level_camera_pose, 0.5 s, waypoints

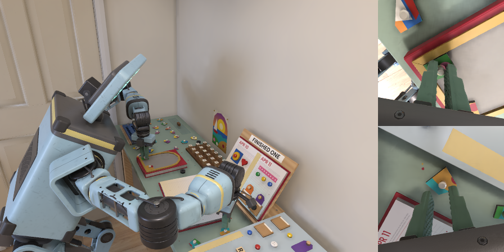R 141 716 722, 0 100 0, -43 0 -90, 21. L -221 724 1183, 1 100 0, 95 0 -31, 11. Base. Camera 769, 0 42 91, 100 -1 0
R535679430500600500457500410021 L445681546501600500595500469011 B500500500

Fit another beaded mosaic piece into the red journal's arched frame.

R535679431 L445681546500600500595500469026
